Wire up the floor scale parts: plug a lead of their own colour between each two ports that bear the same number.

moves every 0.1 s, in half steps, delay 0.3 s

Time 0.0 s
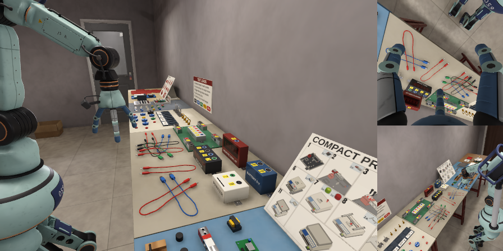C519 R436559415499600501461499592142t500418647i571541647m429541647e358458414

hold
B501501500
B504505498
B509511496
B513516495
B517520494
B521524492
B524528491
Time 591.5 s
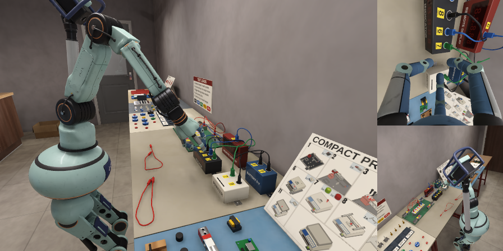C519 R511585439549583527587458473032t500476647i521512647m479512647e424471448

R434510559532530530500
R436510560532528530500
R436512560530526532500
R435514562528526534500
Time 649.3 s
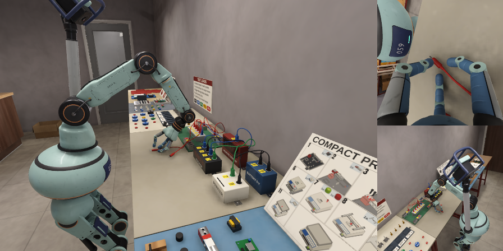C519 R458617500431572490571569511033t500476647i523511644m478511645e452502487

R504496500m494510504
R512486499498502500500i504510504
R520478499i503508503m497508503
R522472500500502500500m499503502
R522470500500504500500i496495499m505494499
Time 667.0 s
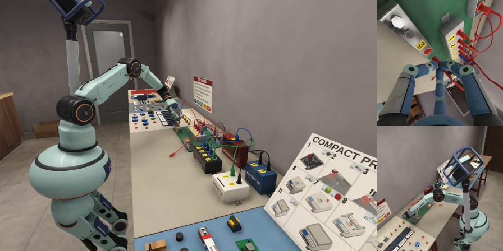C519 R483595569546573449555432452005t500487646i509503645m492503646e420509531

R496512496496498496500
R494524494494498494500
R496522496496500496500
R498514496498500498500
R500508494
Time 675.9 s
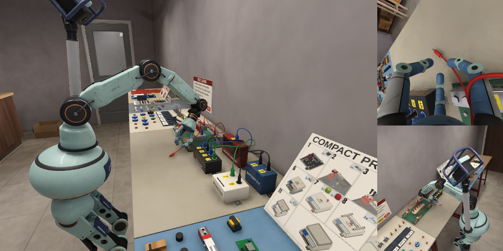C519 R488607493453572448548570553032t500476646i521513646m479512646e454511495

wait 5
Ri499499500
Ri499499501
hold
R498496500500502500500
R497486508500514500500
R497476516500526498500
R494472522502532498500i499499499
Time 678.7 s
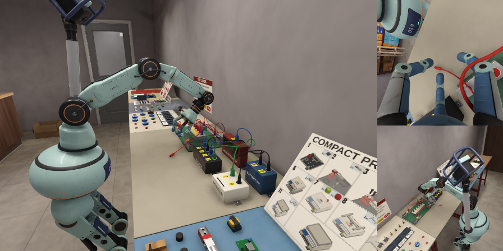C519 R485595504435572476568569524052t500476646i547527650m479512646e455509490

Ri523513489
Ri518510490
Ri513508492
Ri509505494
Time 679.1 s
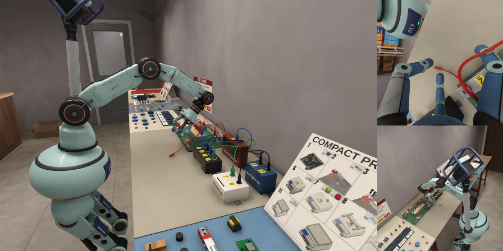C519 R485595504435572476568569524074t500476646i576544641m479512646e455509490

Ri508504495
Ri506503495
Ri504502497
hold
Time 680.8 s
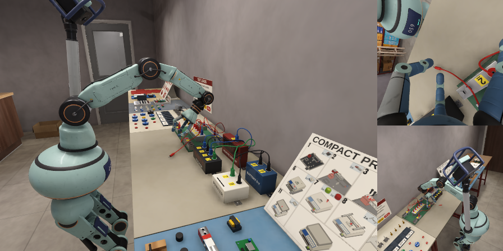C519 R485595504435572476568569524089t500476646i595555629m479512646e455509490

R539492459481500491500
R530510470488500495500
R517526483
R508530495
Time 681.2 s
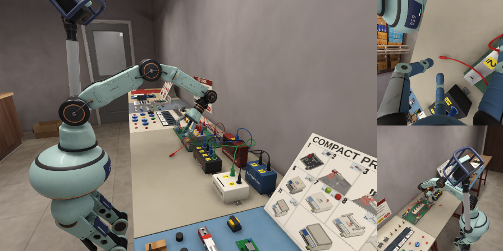C519 R493593495439572467572568515089t500476646i595555629m479512646e457511488

R502524502
R495514514
R492504526
R489500537
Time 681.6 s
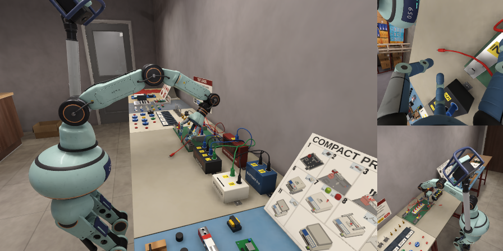C519 R496598493439572466572568513089t500476646i595555629m479512646e460517488

R489500545500500498500
R486502551
R484502551
R486502549
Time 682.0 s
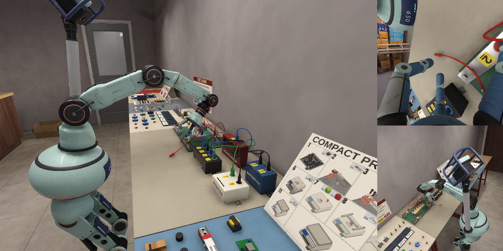C519 R494599500440572465573567513089t500476646i595555629m479512646e458517492

R489504543
R492504529
R495500516
R498490498
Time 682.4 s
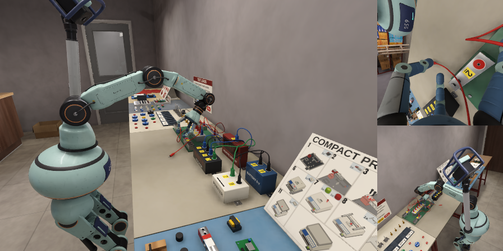C519 R490599511440572465573567513089t500476646i595555629m479512646e457519497

R501482482
R500468468
R497460462500498502500
R495474464504486504500
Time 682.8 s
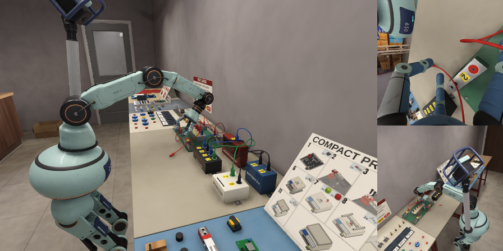C519 R490597511440572465573567513089t500476646i595555629m479512646e456518497

R496496468508474507500
R496506472508468507500
R496508472508466507500
R496508472507468509500
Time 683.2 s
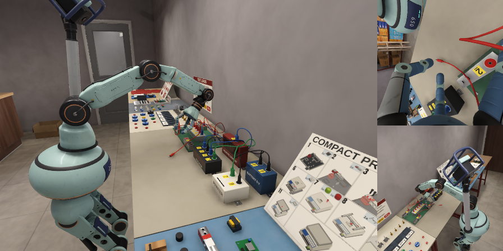C519 R489592503442572462569568522089t500476646i595555629m479512646e455511494

R496506472507468509500
R496506474510468507500
R496506476508470507500
R499504484504480504500
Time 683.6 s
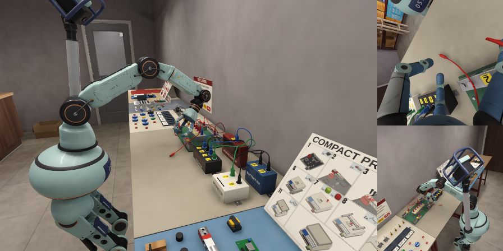C519 R489594496448571453557570543089t500476646i595555629m479512646e453507493

hold
hold
hold
hold
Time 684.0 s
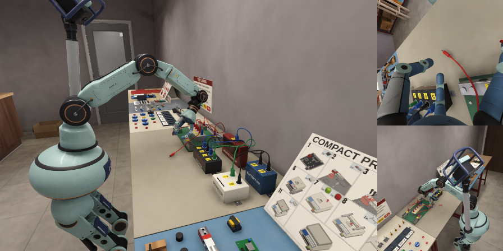C519 R489595493453572448548570553090t500476646i596556628m479512646e451504493

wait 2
R477504506500508496500
R455510519503516492500
R436514531503522488500
R421518542503526486500
R418522550505528486500
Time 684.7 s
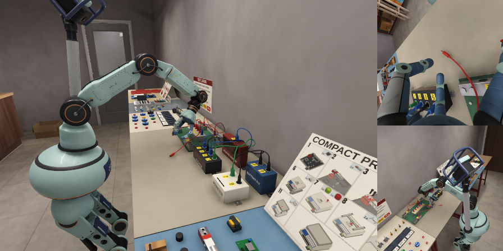C519 R485596494452573451552569551090t500476646i596556628m479512646e449501493

R422526553505530486500
R428530553505530486500
R436532552505526488500
R449534542503522490500
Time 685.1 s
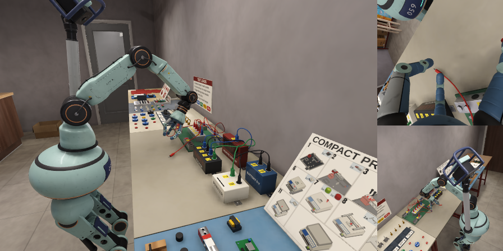C519 R467601506451580464570560538090t500476646i596557627m479512646e442493495

R466534534502516494500
R482528523502506498500
R497520516
R511512513
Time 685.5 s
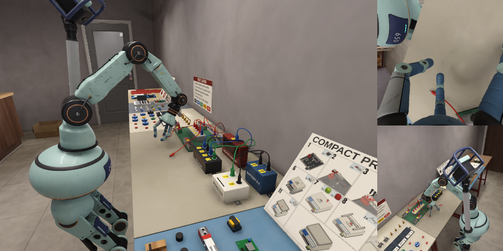C519 R457608515452584474580554526091t500476646i597558627m479512646e439491497

R521506512
R527496510
R529482508
R530462504
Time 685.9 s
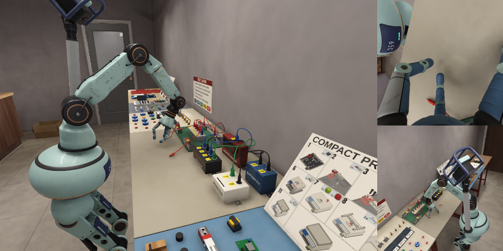C519 R457611518452584476581553525090t500476646i597557627m479512646e441494499

R528444498
R521432491
R515432489
R509456493
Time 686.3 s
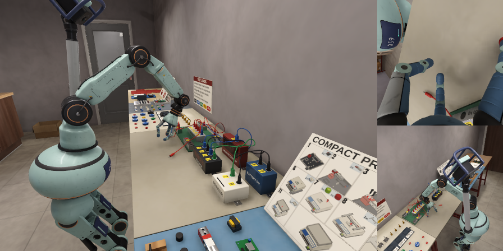C519 R464603520452584475581553526089t500476646i595555629m479512646e440493498

hold
R500500500498500500500
hold
hold
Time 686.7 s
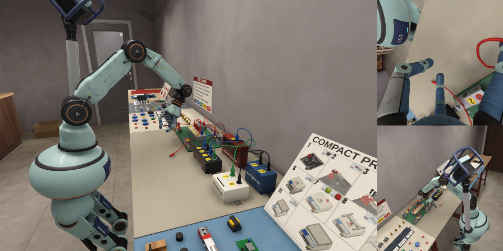C519 R466594518453584475581553526089t500476646i595555629m479512646e438489495

R492520499501500484500
R484540499502500468500
R478548496501498462500
R480552495501498462500
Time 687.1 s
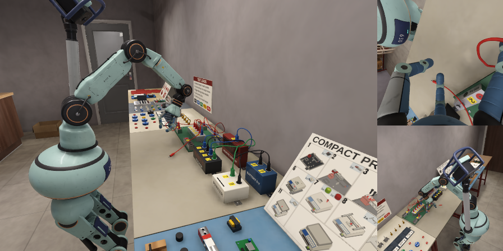C519 R466595518454585474582552526089t500476646i595555629m479512646e437488495

R484550495501500462500
R484548495501500462500
R486542495503498462500
R493534491502498466500
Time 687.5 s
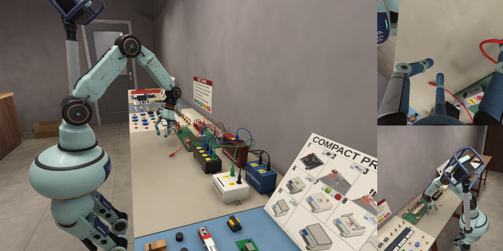C519 R462608517483595474594524526089t500476646i595555629m479512646e430482496

R501522486502498478500
R511510483
R519502481
R523496484
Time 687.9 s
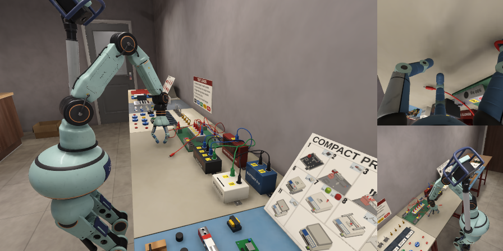C519 R461615515505597475596502527089t500476646i595555629m479512646e426481497

R521482489
R516464495
R514442497
R510426497
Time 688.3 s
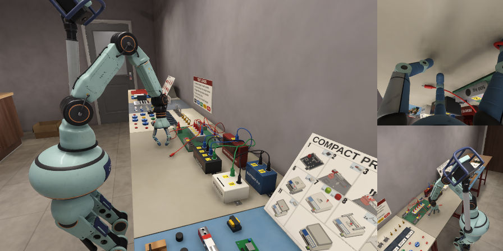C519 R466615511507597475596500527089t500476646i595555629m479512646e427480495

R508414495
R509414493
R504448494
R502484498
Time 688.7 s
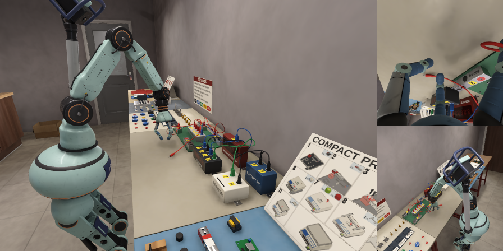C519 R469598510507597476596500527089t500476646i595555629m479512646e420473488

hold
hold
hold
R506492496
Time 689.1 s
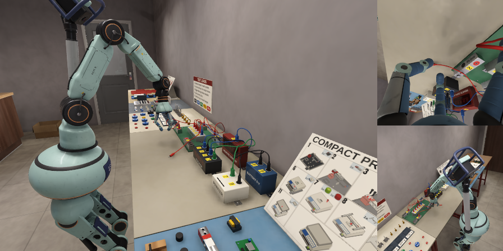C519 R469592510507597476596500527089t500476646i595555629m479512646e417470485

R515482493
R523474486
R528468478
R528460470
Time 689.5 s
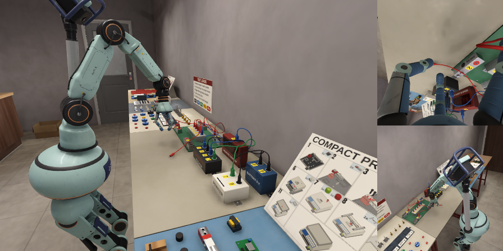C519 R470590509507597475596500527089t500476646i595555629m479512646e417470484

R527456464498502500500
R523456454
R520462451
R512478469
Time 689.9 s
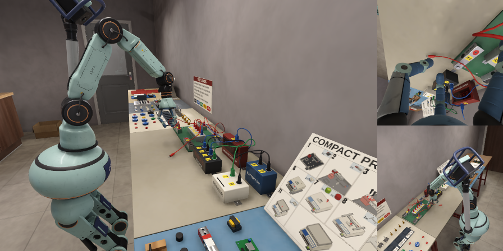C519 R477581503506597475596500527089t500476646i595555629m479512646e415468480

R505494490
hold
hold
hold
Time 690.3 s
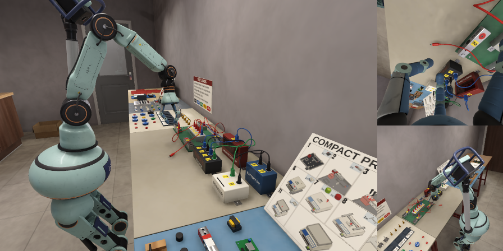C519 R480576496506597475596500527089t500476646i595555629m479512646e413466476

hold
Ri490494509
Ri480489515
Ri479488514
Ri477487512
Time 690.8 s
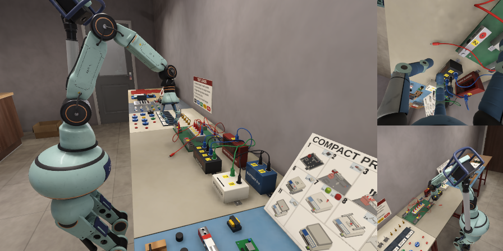C519 R480576496506597475596500527089t500476646i595554630m479512646e413466477

Ri476486509
Ri475486507
Ri475486504
Ri475486501
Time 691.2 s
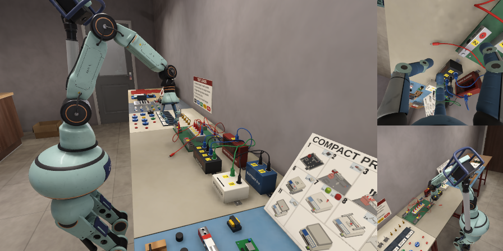C519 R480576496506597475596500527069t500476646i569540647m479512646e413466477

Ri477486499
Ri482489497
Ri487492496
Ri492496496
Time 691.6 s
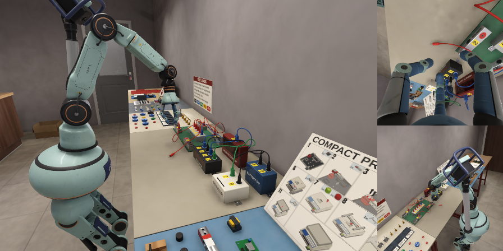C519 R480576496506597475596500527043t500476646i535520652m479512646e413466477

R500500500500498500500i495498497
R504498498498494504500
R510500497493490512500
R516518497486480525500
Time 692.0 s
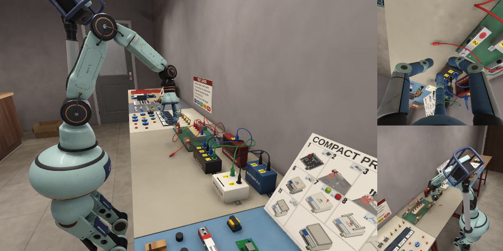C519 R480576496507597475596500527033t500476646i522513647m479512646e413466476

R518538497481474537500
R520546497481472541500
R518550497483472543500
R516556495487474545500
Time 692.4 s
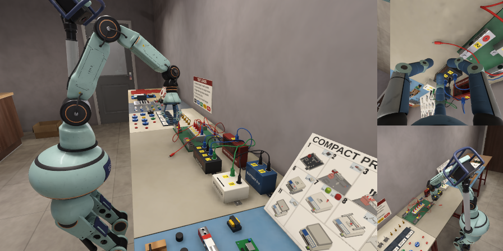C519 R482578495497595468591516537032t500476646i521512646m479512646e423472481

R517562493489476545500
R517572491491476545500
R513580491493480546500
R507572490496488534500
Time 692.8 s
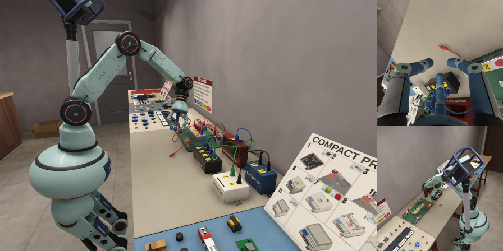C519 R485590494474585455571549551032t500476646i521513646m479512646e441489490

R501556492497496518500
R498528494
hold
R500500500
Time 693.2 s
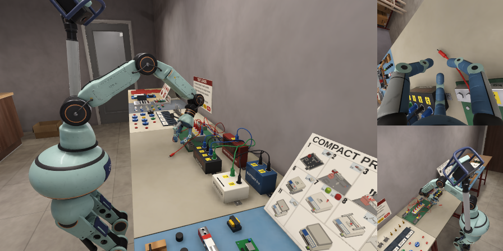C519 R487606492456572447546569555032t500476646i521513646m479512646e453508494

R500500500500500500500
hold
hold
R491512489t500505500i496498500m504498500
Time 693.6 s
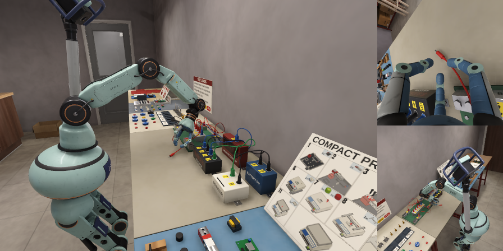C519 R487607492455572447546570555032t500476646i521513646m479512646e453509494

R481526479
R478530472t500505500i496497500m504498500
R480530474t500501500i500499500m500499500
R485530485t500506498i493496497m507496497
